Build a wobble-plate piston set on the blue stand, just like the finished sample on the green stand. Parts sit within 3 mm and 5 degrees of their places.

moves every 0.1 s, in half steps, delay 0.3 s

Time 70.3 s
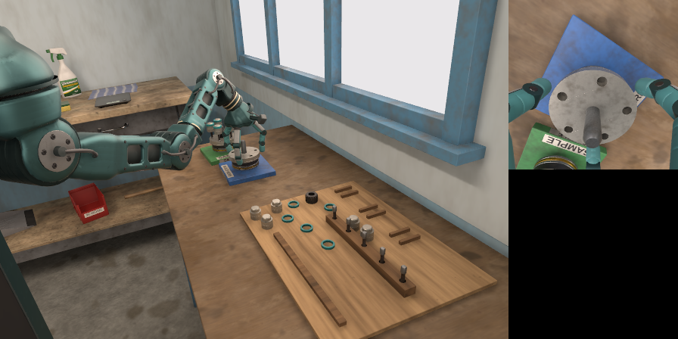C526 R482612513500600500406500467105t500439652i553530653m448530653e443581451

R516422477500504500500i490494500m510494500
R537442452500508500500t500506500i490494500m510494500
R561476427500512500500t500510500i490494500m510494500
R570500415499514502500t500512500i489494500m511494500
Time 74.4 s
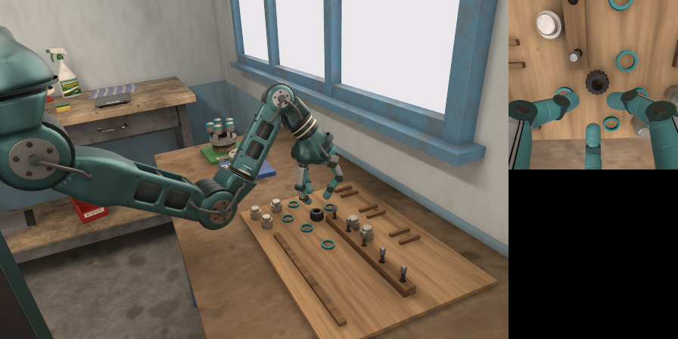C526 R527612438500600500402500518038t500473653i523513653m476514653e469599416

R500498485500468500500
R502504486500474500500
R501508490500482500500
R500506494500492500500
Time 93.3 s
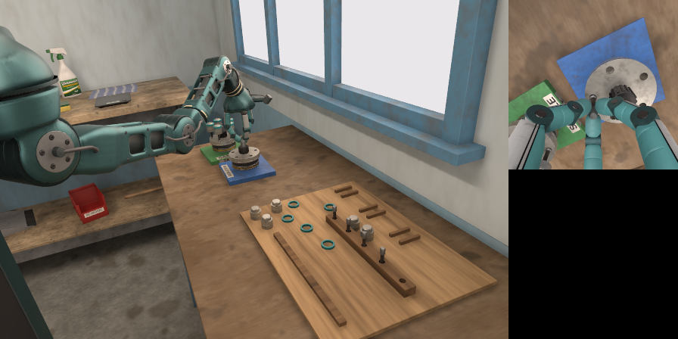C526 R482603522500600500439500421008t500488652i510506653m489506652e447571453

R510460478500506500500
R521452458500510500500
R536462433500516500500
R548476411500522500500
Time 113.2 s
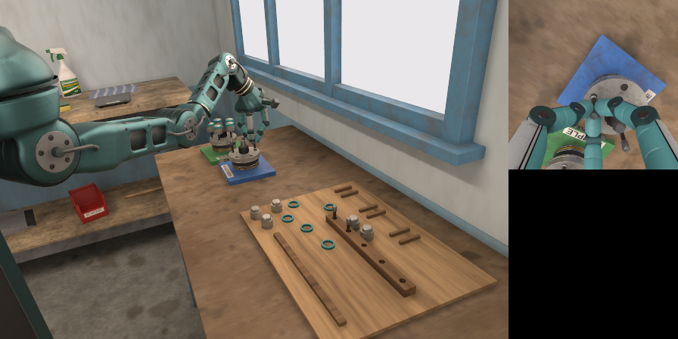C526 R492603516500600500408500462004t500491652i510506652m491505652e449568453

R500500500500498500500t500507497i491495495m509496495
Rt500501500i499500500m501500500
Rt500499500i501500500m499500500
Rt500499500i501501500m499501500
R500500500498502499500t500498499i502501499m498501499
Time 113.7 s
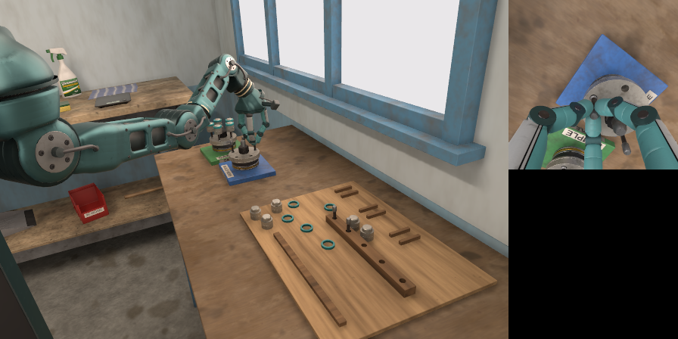C526 R492603516500600500408500461004t500491652i510506652m491505652e449569453

R500496500t500497499i502501499m498501499
R500486500500500500500t500492500i506503500m494503500
R502476494t500494501i504502501m496503501
R512468476500498500500t500496500
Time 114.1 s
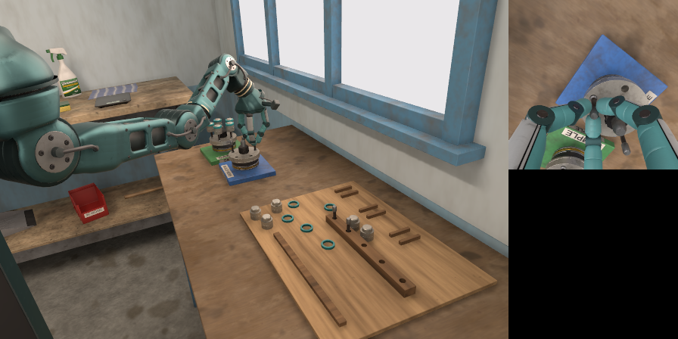C526 R492603516500600500408500461009t500489653i512507652m489507652e449568453

R525464453500496500500t500499500
R538472427500498500500
R546482411500502500500
R548492403499508502500
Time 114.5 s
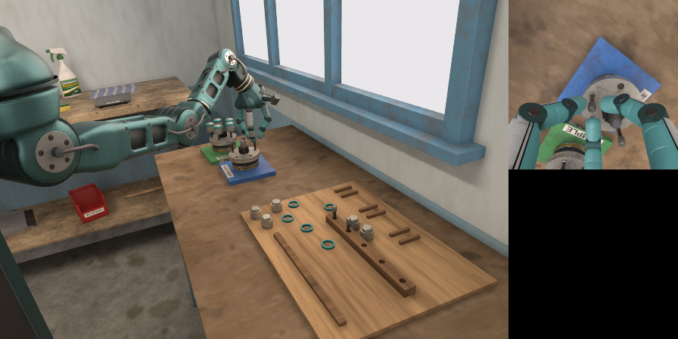C526 R492599514500600500408500461020t500482653i516509652m484509652e450568453

R549496401499512502500
R551500402498516499500
R550502404498520499500
R550504404498522501500
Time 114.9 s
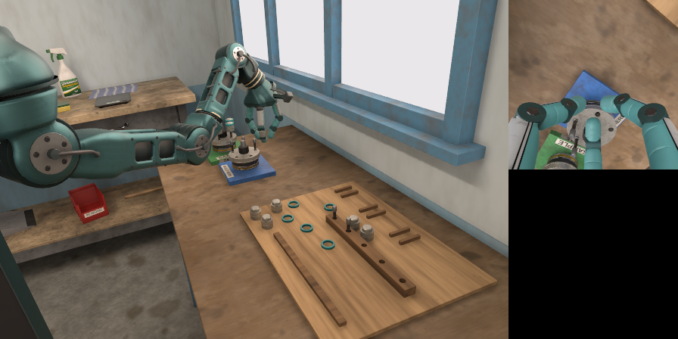C526 R501594496500600501407500462020t500482652i516509653m484509652e457577445

R548504403499522502500
R549506401500522500500
R551508402498522499500
R550508404498522499500
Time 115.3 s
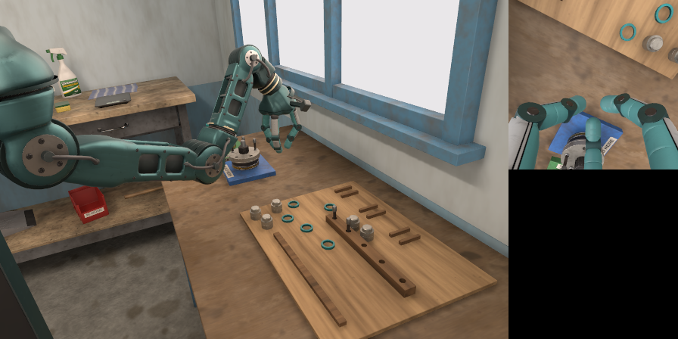C526 R512595474500600500403500476020t500482652i516509653m484509652e464584436

R548510403498524499500
R548512403498524499500
R550514406500522500500
R550516404500520500500
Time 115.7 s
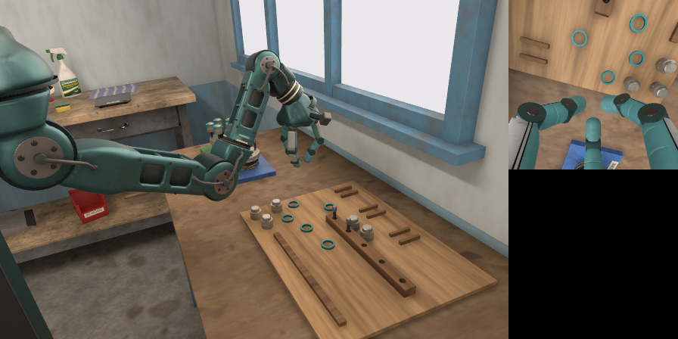C526 R522596453500600500400500492020t500482652i516509653m484509652e471589425

R548516405500518500500
R544518410498514499500
R539522421498510499500
R529526446
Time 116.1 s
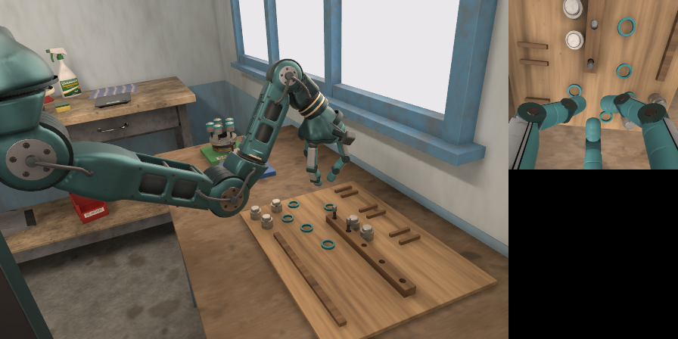C526 R532599431500600500400500509020t500482652i516509653m484509652e477592413

R516526469
R505516487
hold
hold
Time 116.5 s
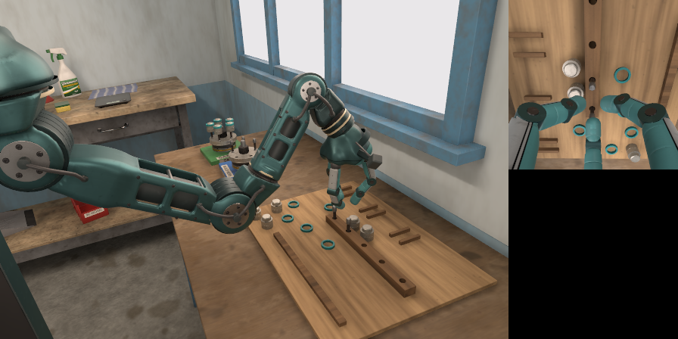C526 R540604415500600500401500517020t500482652i516509653m484509652e480594402

hold
hold
R500518500
R500536500
R500542500
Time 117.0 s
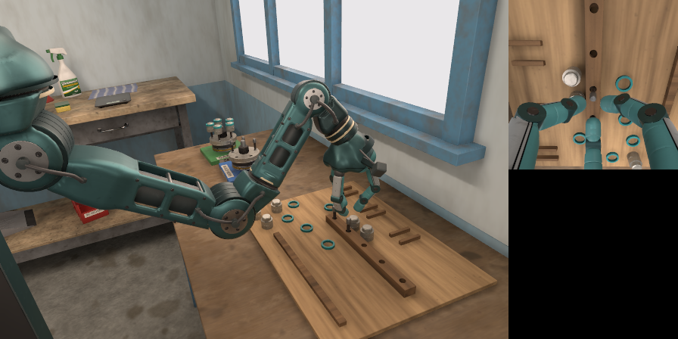C526 R541606413500600500401500517020t500482652i516509653m484509652e480595401

R500536500
R500522500
hold
hold
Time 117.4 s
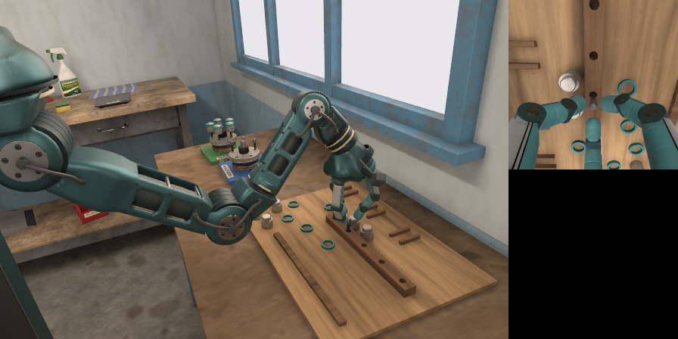C526 R541612413500600500401500517020t500482652i516509653m484509652e477599400

hold
Rt500505500i495497500m504498500
hold
Rt500505500i495497500m504497500
Rt500505500i495497500m504497500
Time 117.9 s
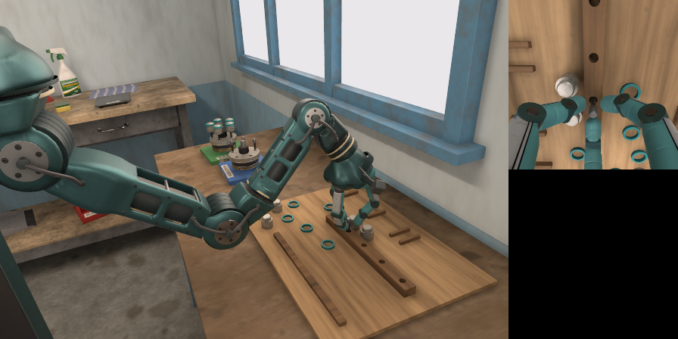C526 R541615413500600500401500517020t500482652i516509653m484509652e476600400

Rt500505500i495497500m504497500
Rt500505500i495497500m505497500
Rt500503498i495497497m504498497
Rt500508495i489493492m511494493
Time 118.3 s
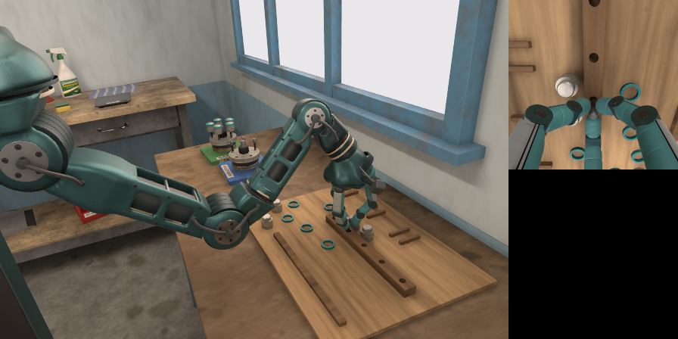C526 R541615413500600500401500517008t500488653i510506653m489507653e476600400

Rt500513492i483490487m517490488
Rt500514492i482490487m518490488
R500494500i483490489
R500486500
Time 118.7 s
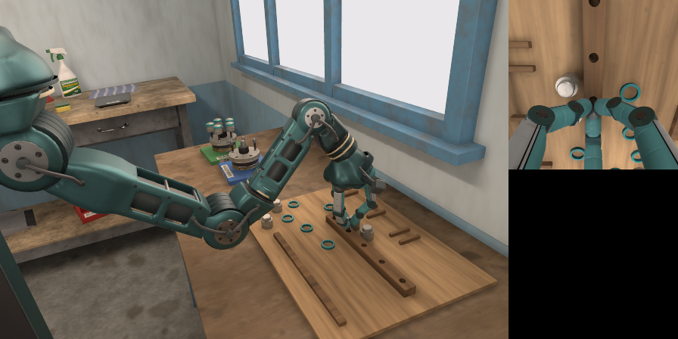C526 R541615413500600500401500517005t500489652i509505653m490506652e476600400

R499472502
R499458504
R493448517
R482444537500498500500
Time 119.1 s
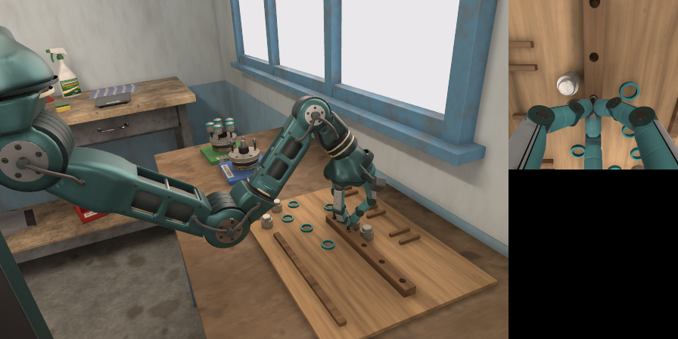C526 R541613413500600500401500517004t500490652i508505652m490506652e477600400

R470452558500494500500
R461464579500492500500
R456474590499492502500
R451482593499492502500
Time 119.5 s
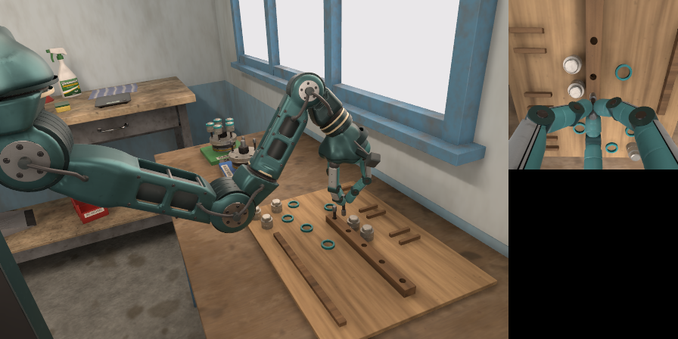C526 R538602419500600500401500515004t500490652i508505652m490506652e480594404

R447488592500490500500
R445492591502490501500
R443494591502490501500
R441496590500490500500
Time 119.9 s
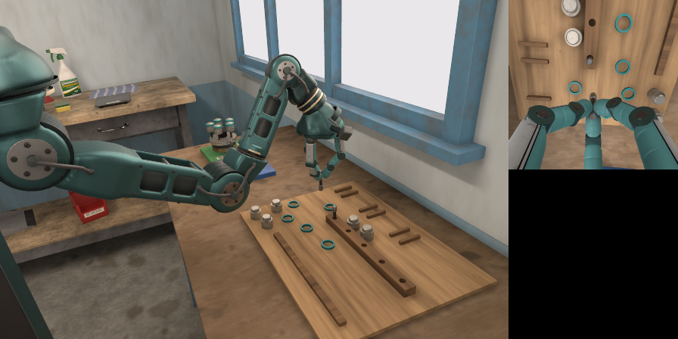C526 R529597438500600500400500509004t500490652i508505652m490506652e477590416

R439498589500490500500
R438500587500490500500
R436502585500490500500
R434502584502488501500
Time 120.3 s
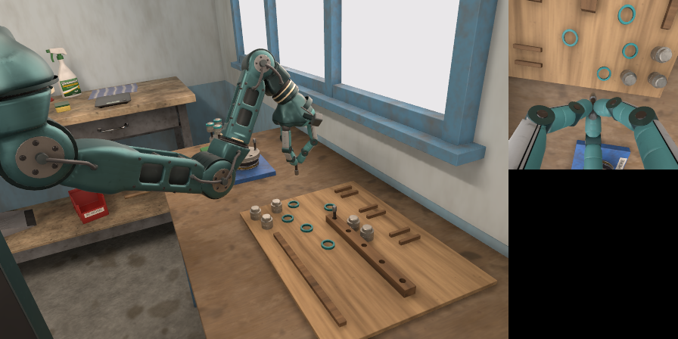C526 R517595458500600500400500501004t500490652i508505652m490506652e469588428

R433502582502488501500
R432502579500490500500
R430504579500488500500
R426504578502488501500
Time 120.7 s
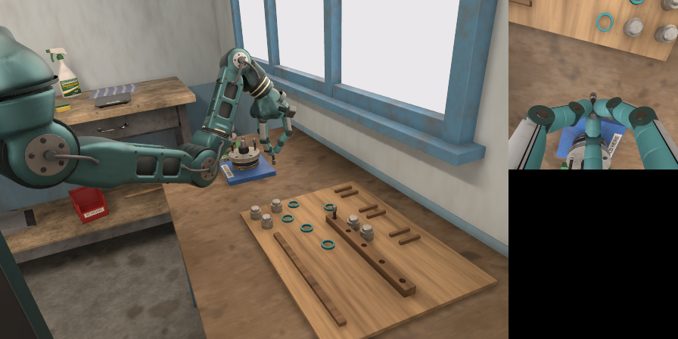C526 R503596477500600500400500493004t500490652i508505652m490506652e459586438

R427504574502488501500
R433504567500488500500
R445504552500490500500
R462506535502492501500
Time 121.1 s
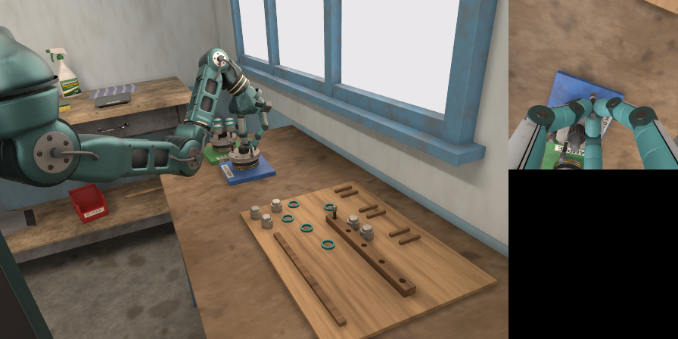C526 R488597495500600500401500484004t500490652i508505652m490506652e449583447

R478508519501494502500
R492504508
hold
hold
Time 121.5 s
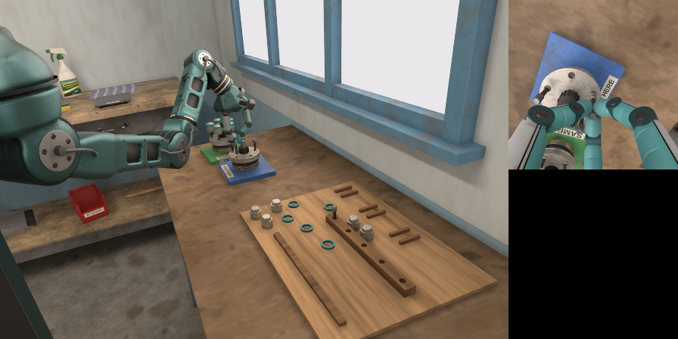C526 R477598505500600500403500477004t500490652i508505652m490506652e442580452

hold
R501506496
R501514496
R502518499
R502516501
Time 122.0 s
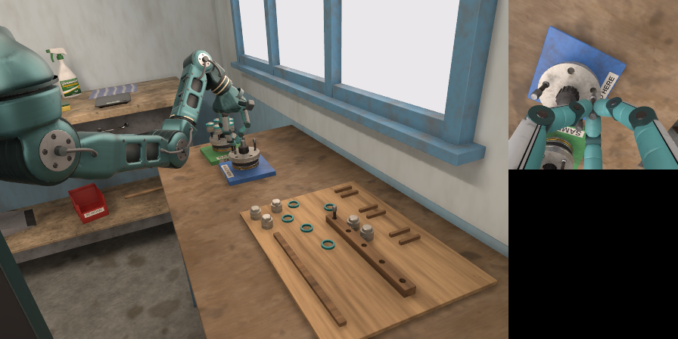C526 R477598506499600500403500477004t500490652i508505652m490506652e441580452

R501514498
R501514498
R500510500
hold
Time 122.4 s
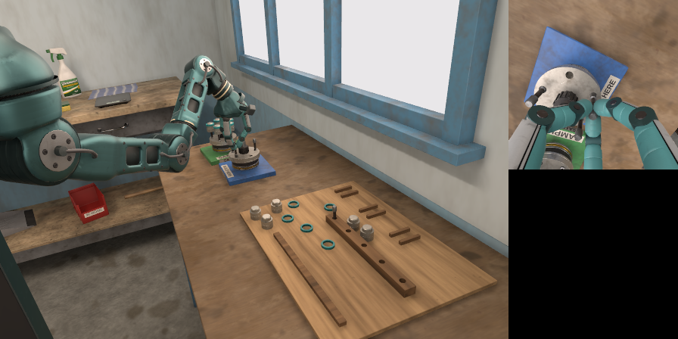C526 R477602505499600500403499477004t500490652i508505652m490506652e441582451

hold
Rt500507497i491495495m509494495
R500500500501498498500t500501500i499500500m501500500
Rt500499500i501500500m499500500
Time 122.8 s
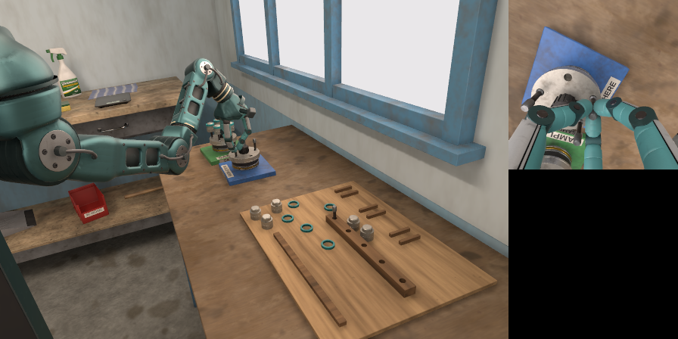C526 R477603505499600500403500477004t500490652i508505652m490506652e441584450

R500500500500502500500t500498500i501501500m499501500
R500500500t500498499i501501499m498501499
R500496500t500497499i502501499m498501499
R500488500t500494500i506504500m495503500
R503476497m496502500
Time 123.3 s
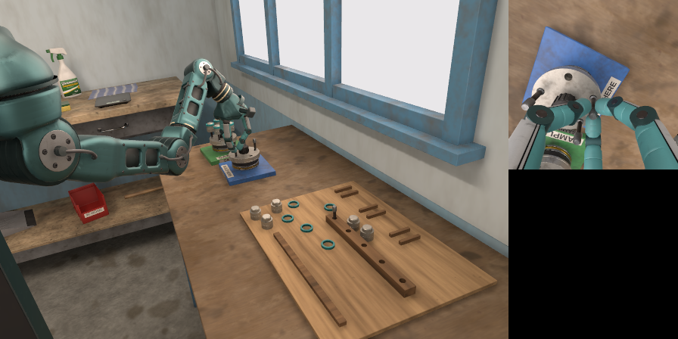C526 R477603505500600500403500477008t500488652i510506653m488507653e440584450

R513464483
R526460465
R546472444500502500500
R559488425m500500501
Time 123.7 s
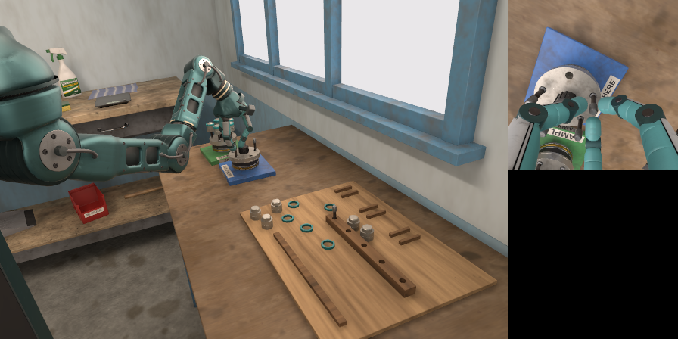C526 R477601505500600500403500477018t500483652i515508652m485509652e441582451

R566500416
R566506416498498499500
R566508416
R566510416
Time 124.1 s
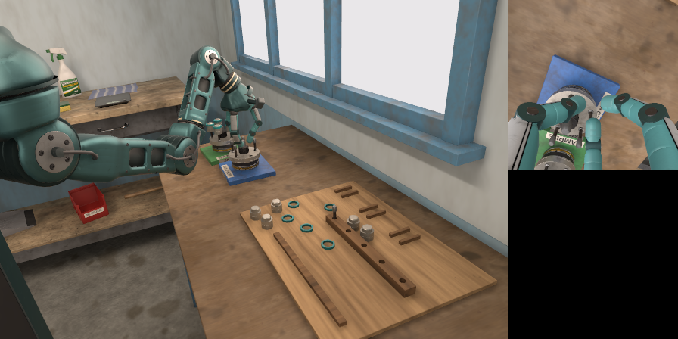C526 R486595493500600501402500478021t500481652i516510653m484509652e448584447

R565514418499502502500
R565514418499504502500
R565514418500510500500
R565516418498518499500
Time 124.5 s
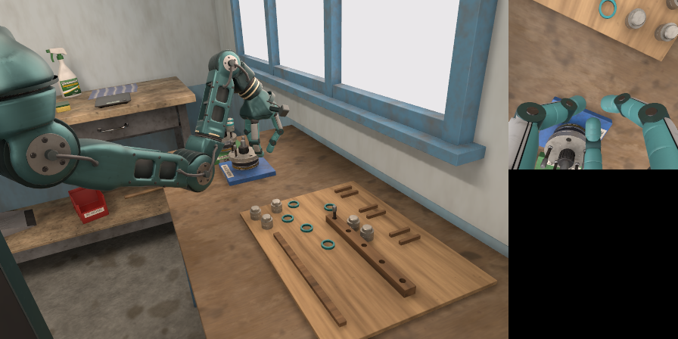C526 R500596475500600500403501477021t500481652i516510653m484509653e457590437

R566516416498520499500
R566516416500520500500
R563514417501518498500
R563514419501516498500
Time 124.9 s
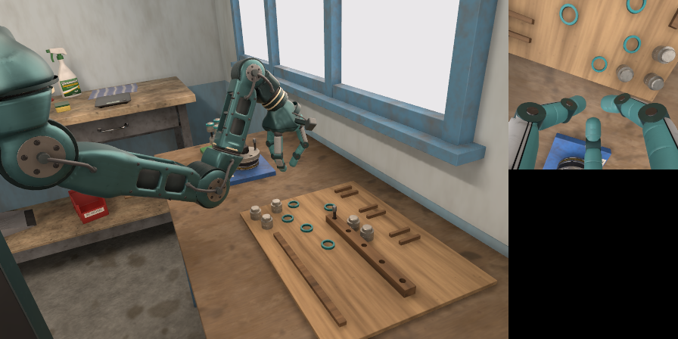C526 R513600456500600500401500485021t500481652i516510653m484509653e466594426

R560512423500514500500
R553510431498514499500
R540510451498510499500
R524512471500506500500
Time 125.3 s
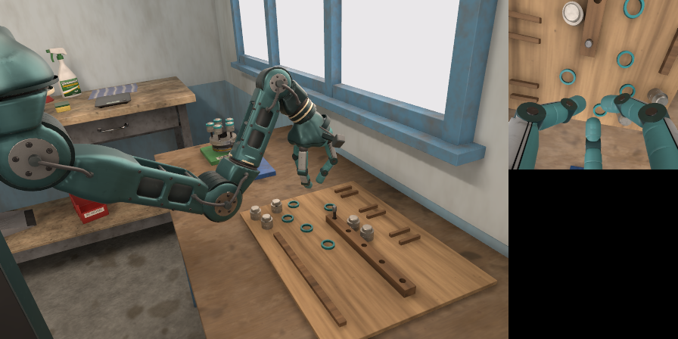C526 R527603438500600500400500498021t500481652i516510653m484509653e473595415

R510508486
hold
hold
hold
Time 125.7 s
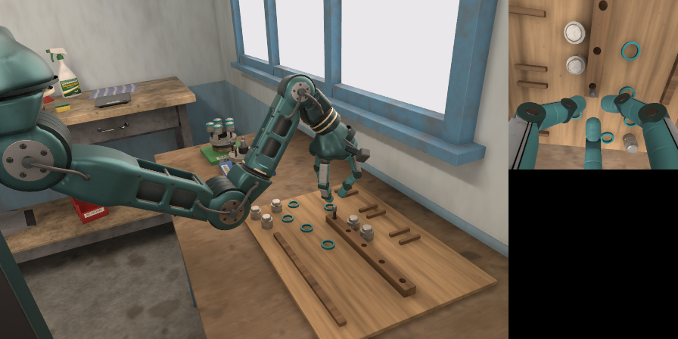C526 R536606426499600500400499506021t500481652i517510653m484509653e477595408

R499500502
hold
R499500502
R499500502
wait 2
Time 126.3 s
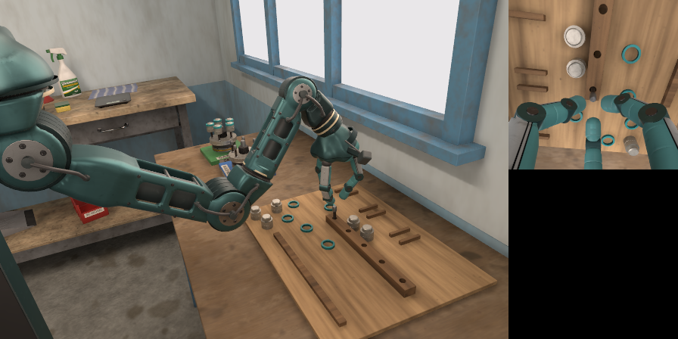C526 R536606426500600500400500506021t500481652i517510653m484509653e477595408

R500518500
R500536500
R500542500
R500536500
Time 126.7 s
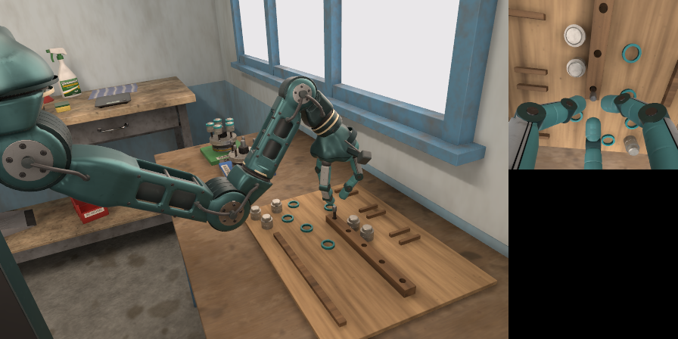C526 R536606426500600500400500506021t500481652i516510653m484509653e477595408

R500522500
hold
hold
hold
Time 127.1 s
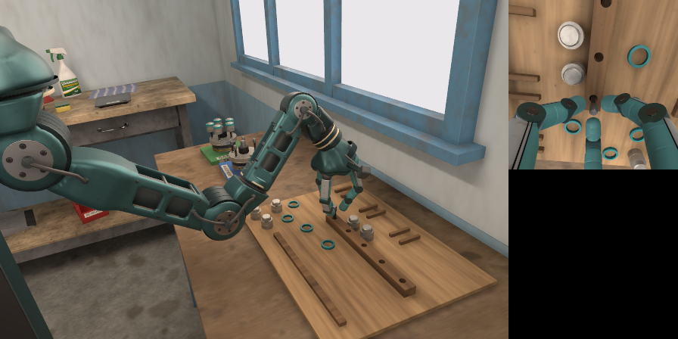C526 R536615426499600500400499506021t500481652i516510653m484509653e474600407

hold
hold
R499498498
hold
R500500500
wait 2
Rt500505500i495497500m505497500
hold
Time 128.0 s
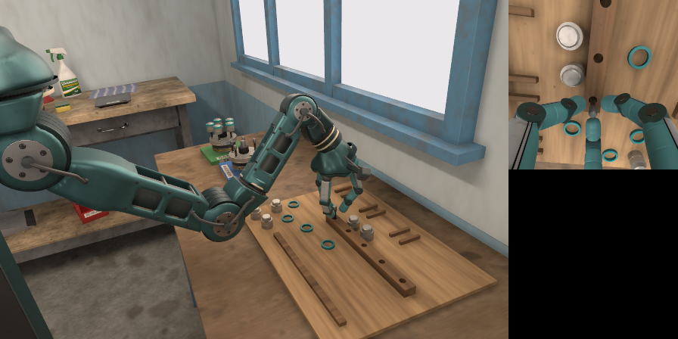C526 R536615426500600500400500506021t500481652i516510653m484509653e474600406

Rt500505500m505497500
Rt500505500i495497499m506497499
Rt500505500i495497500m505497500
Rt500505500m505497500
Rt500503498i496497497m505497497
